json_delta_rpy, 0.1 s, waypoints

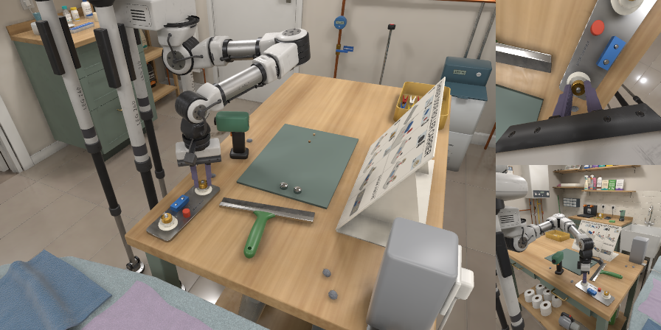R 482 -280 47, 0 0 -100, -79 -62 0, 23. Base. Camera 964 -861 628, -41 70 -58, 88 48 -3

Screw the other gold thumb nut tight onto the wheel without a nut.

{"arm": {"position": {"x": 0.0, "y": 0.4, "z": 0.3}, "rotation": {"roll": 0.0, "pitch": 0.0, "yaw": -41.5}, "grip": 0.31}, "base": {"forward": 0.7, "left": -0.1, "turn_left": 0.0}}
